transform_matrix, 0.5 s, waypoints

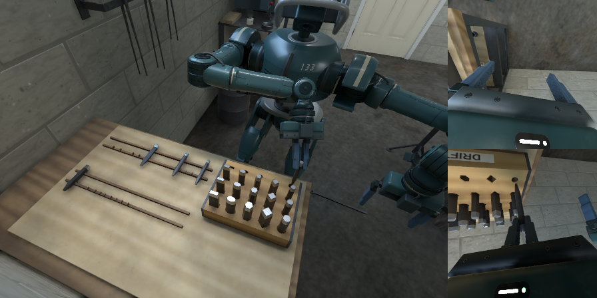R 402 171 169, 61 36 -71, -52 86 0, 12. L 379 420 114, 0 0 -100, 0 100 0, 110. Base. Camera 852 190 664, -58 -35 -74, -53 85 1
right matrix: -0.603 -0.517 0.608 0.402 -0.367 0.856 0.364 0.171 -0.708 -0.003 -0.706 0.169; gripper: 0.012
left matrix: -1.000 -0.001 0.000 0.379 -0.001 1.000 -0.001 0.420 0.000 -0.001 -1.000 0.114; gripper: 0.110
base: 0.000 0.000 0.000

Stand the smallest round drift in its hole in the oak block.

right matrix: -0.603 -0.517 0.608 0.402 -0.366 0.856 0.364 0.169 -0.709 -0.003 -0.706 0.142; gripper: 0.000
left matrix: -1.000 0.000 0.000 0.378 0.000 1.000 -0.001 0.420 0.000 -0.001 -1.000 0.114
